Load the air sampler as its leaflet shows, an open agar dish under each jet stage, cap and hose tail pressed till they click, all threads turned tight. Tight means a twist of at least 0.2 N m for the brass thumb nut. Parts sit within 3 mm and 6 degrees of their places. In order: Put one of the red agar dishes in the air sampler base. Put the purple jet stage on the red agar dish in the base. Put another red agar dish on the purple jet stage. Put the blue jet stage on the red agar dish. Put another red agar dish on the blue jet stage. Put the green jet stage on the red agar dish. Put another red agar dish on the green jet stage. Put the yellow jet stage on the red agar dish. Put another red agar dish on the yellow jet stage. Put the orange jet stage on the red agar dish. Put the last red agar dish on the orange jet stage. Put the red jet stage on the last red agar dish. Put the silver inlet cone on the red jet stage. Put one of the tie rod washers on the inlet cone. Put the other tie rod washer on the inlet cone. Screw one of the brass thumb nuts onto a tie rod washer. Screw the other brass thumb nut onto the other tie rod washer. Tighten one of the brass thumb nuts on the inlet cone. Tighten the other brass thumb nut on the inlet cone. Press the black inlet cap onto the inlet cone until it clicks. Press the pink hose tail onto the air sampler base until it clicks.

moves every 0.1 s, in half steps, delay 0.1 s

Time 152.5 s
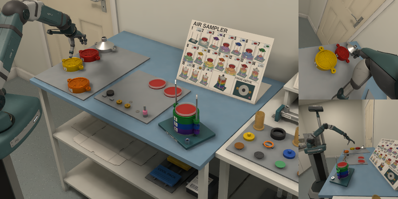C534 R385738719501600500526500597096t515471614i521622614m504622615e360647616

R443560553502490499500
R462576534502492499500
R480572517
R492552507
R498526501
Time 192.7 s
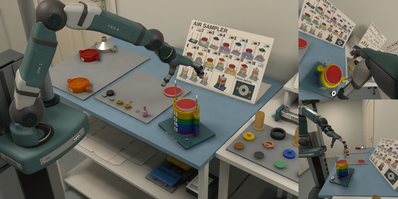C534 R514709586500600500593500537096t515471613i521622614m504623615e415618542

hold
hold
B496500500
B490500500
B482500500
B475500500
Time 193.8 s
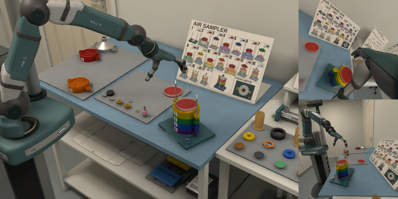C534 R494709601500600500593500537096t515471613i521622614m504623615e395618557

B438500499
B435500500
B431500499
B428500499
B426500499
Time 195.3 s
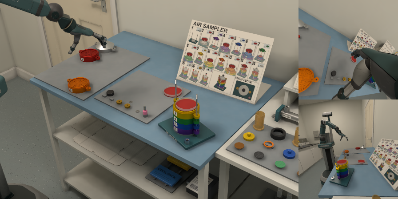C534 R409709664501600500593500537096t515471613i521622614m504623615e309618621

B454500500
B461500500
B468500500
B475500500
B482500500
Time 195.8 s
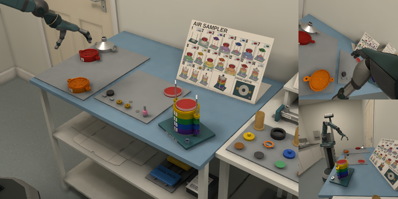C534 R393709676500600500593500537096t515471613i521622614m504623615e293618633

B490500500
hold
hold
hold
hold
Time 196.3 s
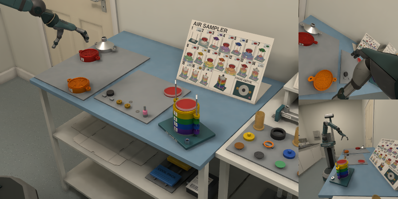C534 R391709677500600500593500537096t515471613i521622614m504623615e291618634

R498518501
R498540501
R498564501
R497580503
R497592503
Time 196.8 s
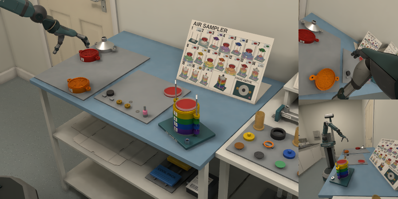C534 R391721678500600500593500537096t515471613i521622614m504623615e296621636

R496596501
R496596501500498500500
R494596502
R495592504
R497584503
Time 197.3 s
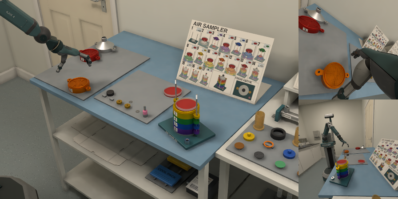C534 R390746678500600500593500537096t515471613i521622614m504623615e308629641

R496564501
R498544501
R498522501
hold
hold
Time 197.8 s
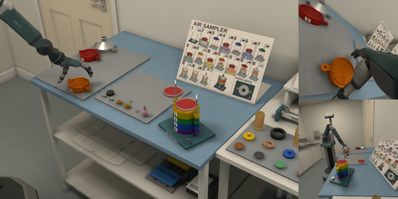C534 R389756679500600500593500538096t515471613i521622614m504623615e313635644

hold
hold
R501518498
R501536498
R501544498
R502536499
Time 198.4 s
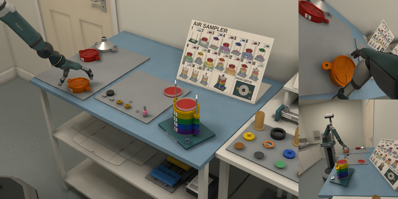C534 R390762678500600500593500537096t515471613i521622614m504623615e317638645

R499522498
R500506500500500500500
R500500500
Rt500504503i500494504m500495504
Rt500505503
Ri500494504m500495504
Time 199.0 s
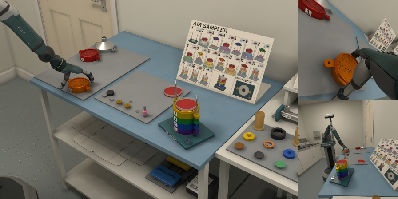C534 R390765678500600500593500537096t515473614i521619616m504621616e318640645

Ri500499501m500495504
Ri500501499m500495503
Rt500502501i500501499m500494503
Rt501503502m500494503
Rt501504503m501500500
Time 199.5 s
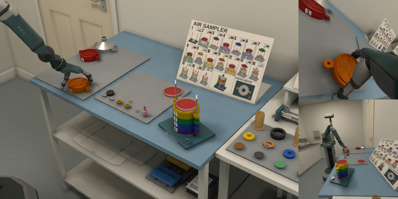C534 R390765678500600500593500537096t515478617i521618617m504613622e318640645

hold
Rt500503502
Rm500501499
Rt500506503
hold
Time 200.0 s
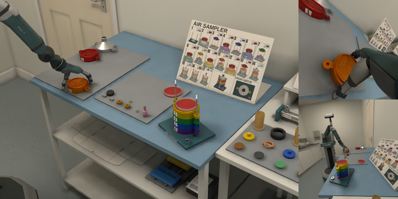C534 R390765678500600500593500537096t515482620i521618617m504614621e318640645

Rt500505502
Rt500505502
Rt500504502
hold
Rt500503501
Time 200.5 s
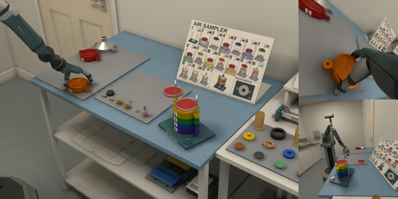C534 R390765678500600500593500537096t515490624i521618617m504614621e318640645

Ri500498501m500499500
Rt500515503i500491504m500494501
Rt500529503i499483506m500490502
Rt501539502i499478506m500486503
Rt501535501i499479505m500486502
Rm500485502
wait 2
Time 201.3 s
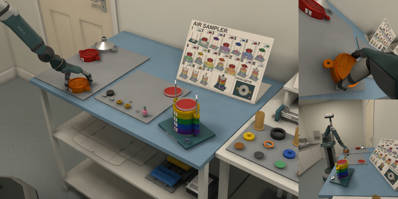C534 R390765678500600500593500537096t515497625i521613619m504612621e318640645

R500480500
R500456500
R499426498
R501406496
R511402482500504500500
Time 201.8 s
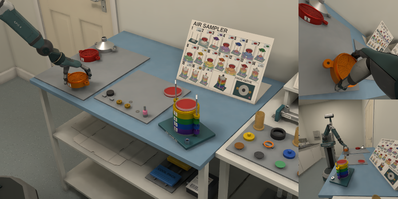C534 R390751678500600500593500537096t516497625i521613619m504612621e311632643

R525408465500508500500
R541428443500514500500
R552446430500516500500
R557460420500518500500
R560464417500518500500
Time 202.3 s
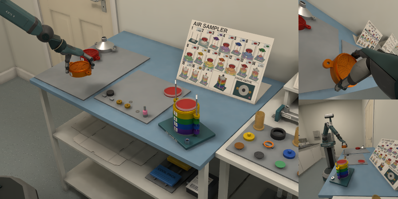C534 R400734664500600500597500526096t516497625i521613619m504612621e307627635

R562464414500518500500
R560464415500516500500t499534500m501485502
R559464413500516500500
R559464413500516500500
R560464415499516498500
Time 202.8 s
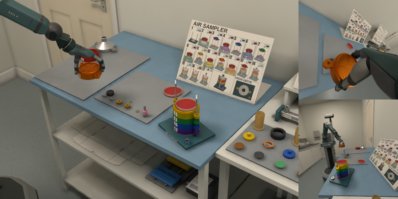C534 R416725642499600500599501511096t514497625i521613619m504612621e311629627

R560464415499514498500
R558464415499514498500
R557464413500514500500
R560464415500514500500
R558464417499514498500
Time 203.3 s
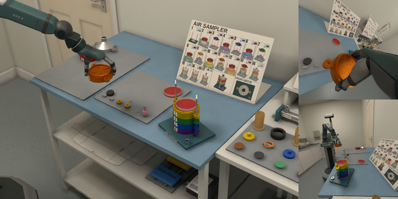C534 R431716621499600500600501497096t514497625i521613619m504612621e319636620

R555466420499512498500
R550468424499510498500
R540474440499508498500t501533501
R527482458500506500500
R514490477
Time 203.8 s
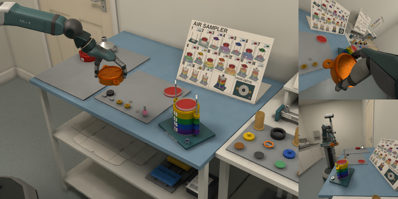C534 R443709604499600500599501489096t514497625i521613619m504612621e327646614

hold
hold
R498498501499500498500
hold
R500498500
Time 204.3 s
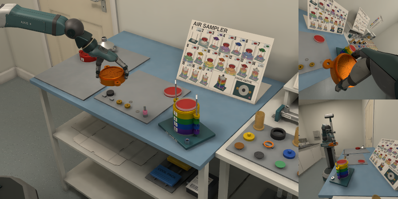C534 R444708603500600500599500488096t514497625i521613619m504612621e327646613

Rt502534501
B506500501
B516500504
B528500508
B538500512
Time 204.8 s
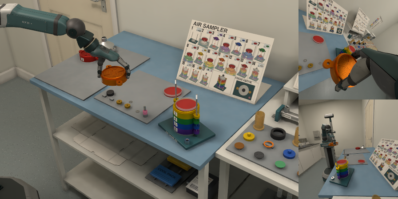C534 R449708602500600500599500489096t515497625i521613619m504612621e332646610

B548501514
B556501517
B562501517
B566501518
B569501520
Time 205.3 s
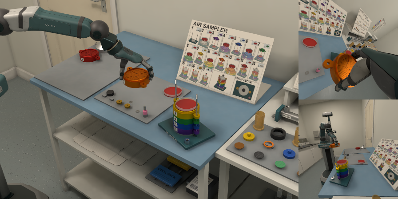C534 R474708596500600500600500495096t515497625i521613619m504612621e357646598

R499498502 B570501520
B568501519
R500498500 B563501518
B558501517
B550501514
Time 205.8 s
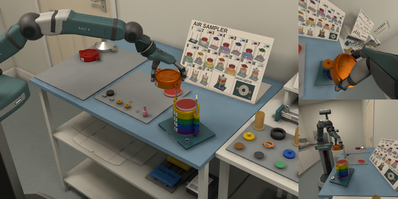C534 R504708592500600500600500502096t515497625i521613619m504612621e387646586

B541501511
B531500508
B520500504
hold
hold
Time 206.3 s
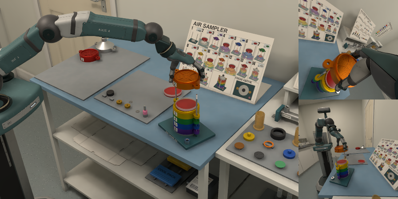C534 R517709590500600500600500505096t515497625i521613619m504612621e400646582

hold
R498498499
hold
hold
hold
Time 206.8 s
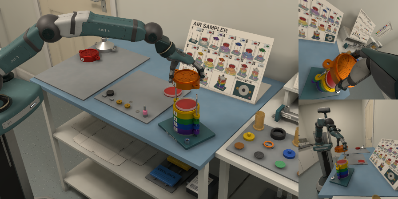C534 R516708591500600500600500505096t515497625i521613619m504612621e400646582

hold
hold
R500508492498496499500
R497518484493494498500
R497522484493494498500
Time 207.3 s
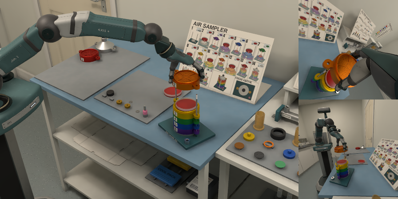C534 R516710589501600498600500507096t515497625i521613619m504612621e400646581

R499520490496496499500
R501518496
R499518498
R499518498t502533501i498481505m501484503
R498518499
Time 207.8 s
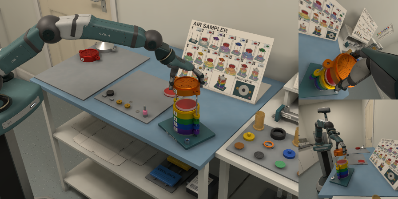C534 R516716588501600496600499509096t515497625i521613619m504612621e400647581

R500516500
R500516500
hold
hold
hold
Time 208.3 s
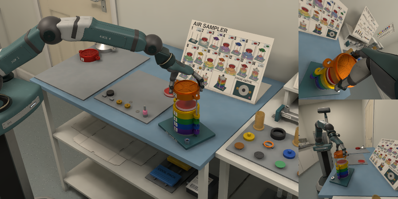C534 R516719588501600496600499509096t516496625i520613619m504612622e401648581

Rt499534501i500481505
hold
R500506500
R500518500
R500534500
R501546502
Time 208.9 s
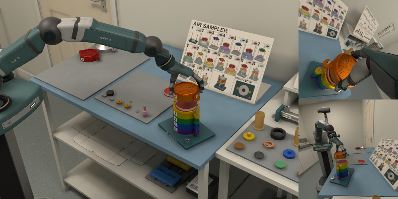C534 R516723587501600496600499509096t515496625i521613619m504612622e401649581

R501552502
R501550502
R501542502
R501528502
R501516502
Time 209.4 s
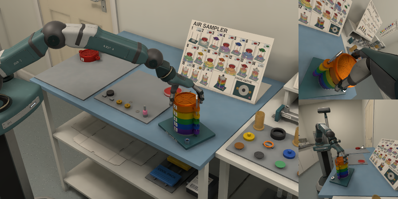C534 R516734587501600496600499509096t515496625i521613619m504612622e404653581

hold
hold
R500500500
hold
hold
hold
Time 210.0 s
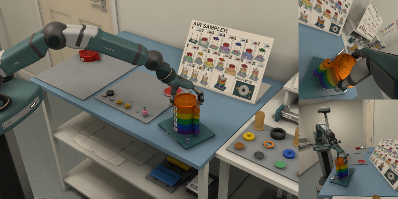C534 R516735587501600496600500509096t515496625i521613619m504612622e404653581

R500498500
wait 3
R500500500t499532501i499482505m501485502
Rt499515502i500491503m501493501
Rt500499500i500501500m500501500
Rt500498500i500503499m500502499
Rt500497500i500504497m500504497
Rt500491496i500511491m500510492
Rt500481489i500512490
Rt499483490i500507495m500504498
Rt499491494i500499502m500497503
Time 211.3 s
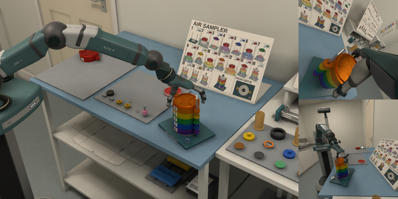C534 R516735587501600496600499509096t515477617i521626609m504622615e404653581

R500488500t500499499i500494506
R499470502i500492507
R499442504
R500418506t501499500i500498501m500499501
R498408520500498500500t500507505i500489507m500488507
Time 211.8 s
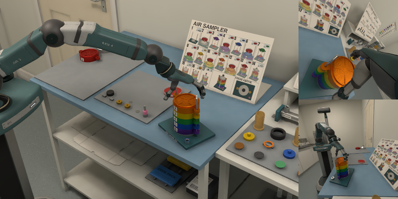C534 R516724588501600496600499509096t515476616i521618617m504618618e402649581

R494412542500494500500t500509506i500488508
R491430567502492501500t500510506i500488507m500493504
R490456589502490501500t500508504m500496502
R487480600502488501500t500508503i500495502m500498501
R488494604502488501500t500517504i500490503m500494501
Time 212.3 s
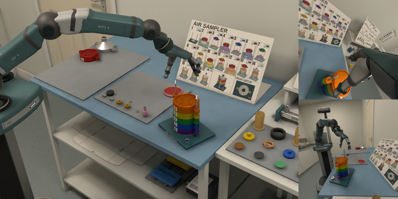C534 R514709606501600497599500516096t515488623i521605625m504607625e398645587

R487504607504488501500t500507502i500497501m500498500
R486516605504488501500t500497499i500503499m499500500
R487528602502488501500m500502500
R486542596502488501500
R488558590502488499500
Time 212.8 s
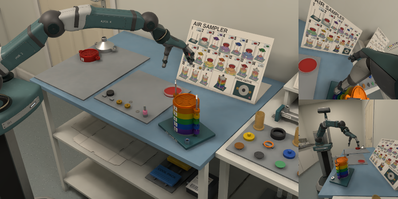C534 R511714632500600500596500527096t515490624i521604625m504605625e399649598

R489568581502488499500
R490574576500490500500
R491576574500490500500
R490580570500490500500
R492584561500492500500
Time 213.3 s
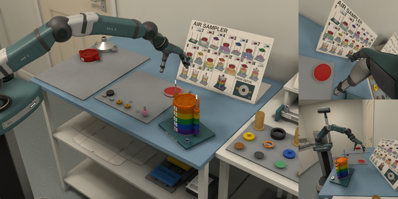C534 R508733652500600500593500536096t515489623i521605625m504605625e403660607

R492590549500494500500
R495592533501496498500
R497580518
R498558507
R498532501500500500500
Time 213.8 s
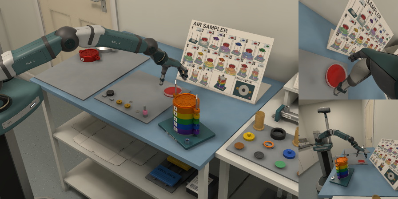C534 R507754660500600500592500540096t515489623i521605625m504605625e406672611

R498514501
hold
hold
R499500498
R499510498
R500522500
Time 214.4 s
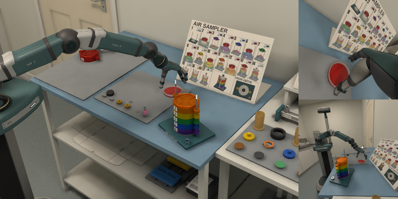C534 R507756660500600500592500540096t515489623i521605625m504605625e406674611

R500528500
R500530500
R500528500
R499526498500498500500
hold
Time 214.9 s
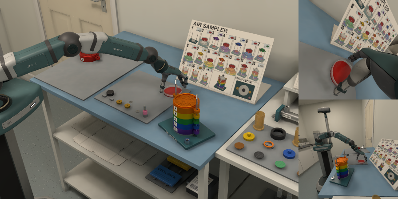C534 R507763660500600500592500540096t515489623i521605625m504605625e407679612

R500504500
R500498500500500500500
Rt500509501i500489501m500489500
R500500500
Ri500495500m500490500
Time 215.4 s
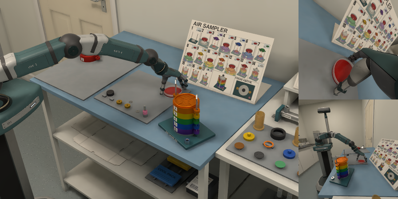C534 R507765660500600500592500540090t515494624i521598626m504600626e407679612

Ri500500499
Rt500504501i500499501m500501500
Rt500508502i500496501m500499500
Rt500511502i500494501m500498500
Rm500497500
hold
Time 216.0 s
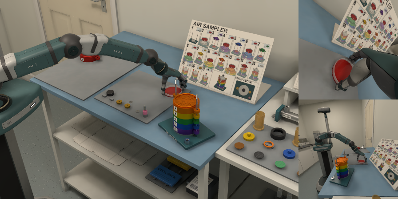C534 R507765660500600500592500540082t515499625i521595626m504596625e407679612

hold
R500478500
R500454500t501509501
R499424498
R499408496
R502398485500502500500
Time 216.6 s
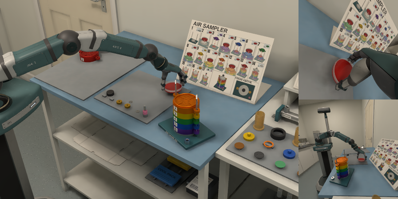C534 R507754659500600500592500540082t515499625i521596626m504596625e405670611

R504398472500504500500
R507404454500506500500
R509410441500508500500
R510418430501510502500
R513420425501512502500
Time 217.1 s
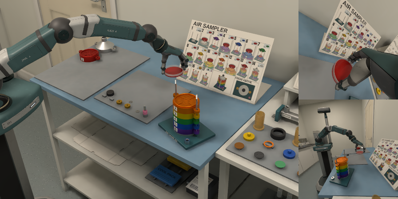C534 R509729649501600500594499535082t515499625i521596626m504596625e401656604

R513426421500512500500
R513430419500512500500
R514440410500512500500
R516452403500514500500
R516472397500516500500
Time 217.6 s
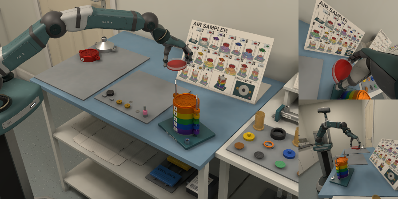C534 R512711628501600500597500524082t515499625i521596626m504596625e399648595

R517486392500516500500
R517494390500516500500
R517498392500516500500
R516508401500514500500
R513522412500512500500
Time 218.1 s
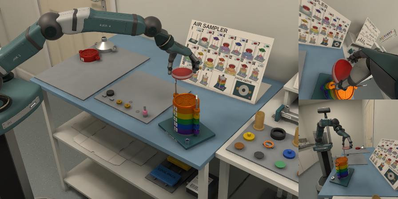C534 R516708601500600500600500510082t515499625i521596626m504596625e400647585

R511540432500510500500
R507556454500506500500t499508501i499494501m500496500
R503556476
R501546489500502500500
R501526496
